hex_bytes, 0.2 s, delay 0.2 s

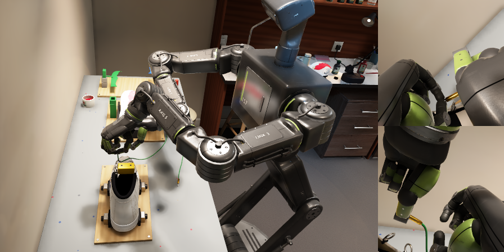R -155 656 822, -52 73 -45, -85 -51 15, 6, tips 17 32 107, 18 62 108, 6 44 74, -10 40 66, -21 39 59. L -156 648 760, 8 97 -24, 98 -4 18, 0, tips 18 -39 106, 19 -52 108, 7 -45 63, -10 -43 56, -22 -42 51. Base. Camera 1657, 6 56 83, 99 -11 0

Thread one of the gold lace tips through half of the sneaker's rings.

88F80483F81F8157C5F08800800800800800800800800800800800800800800800800800800800800800FFF800800800800800800800800800800800800800800800800800800
